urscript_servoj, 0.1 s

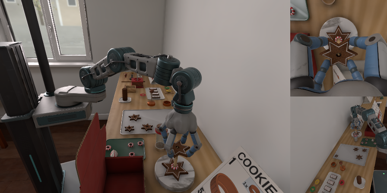R joints 26 35 55 46 0 78 0, 461 -533 141, 0 0 -100, 49 -87 0, 71, tips 0 -45 157, 45 0 157, 0 45 157, -45 0 157. Torso joints 574. Base. Camera 190 -887 540, 33 85 -42, 93 -35 2
servoj([0.4521, 0.6189, 0.9681, 0.8042, -0.0035, 1.3674, -0.0040])
rq_move(141)
set_thumb([0.000, -0.045, 0.157])
set_index([0.045, 0.000, 0.157])
set_middle([0.000, 0.045, 0.157])
set_ring([-0.045, 0.000, 0.157])
set_torso([0.574])
set_base([0.000, 0.000, 0.0000])

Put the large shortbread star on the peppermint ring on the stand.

servoj([0.4343, 0.6410, 1.0009, 0.8386, -0.0017, 1.2995, -0.0092])
rq_move(165)
set_thumb([0.000, -0.044, 0.156])
set_index([0.040, -0.001, 0.157])
set_middle([0.000, 0.041, 0.156])
set_ring([-0.041, -0.001, 0.156])
set_base([0.000, 0.000, 0.0001])
